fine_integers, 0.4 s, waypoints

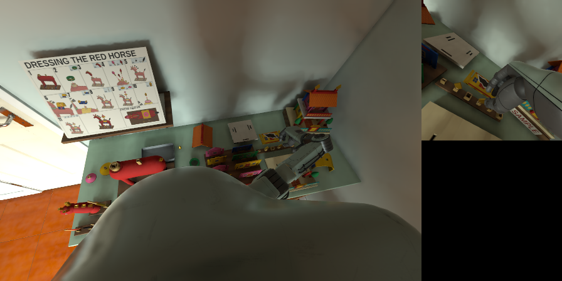R 386 -583 83, 7 -1 -100, 99 -14 7, 14, tips 19 40 148, 31 73 149, 8 73 150, -13 48 80. Base. Head -19 60. Camera 92 -22 910, 47 -16 -87, -33 -95 0
38598,-58272,8330,23353,20262,743,1383,1939,3980,14844,3075,7268,14943,832,7278,14965,-1334,4849,7987,0,0,0,-3328,10544

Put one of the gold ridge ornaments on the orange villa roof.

38703,-58207,5147,23335,20263,636,1363,1939,4079,14844,3074,7276,14944,832,7178,14965,-1334,4895,7958,18,1,0,-3328,10544
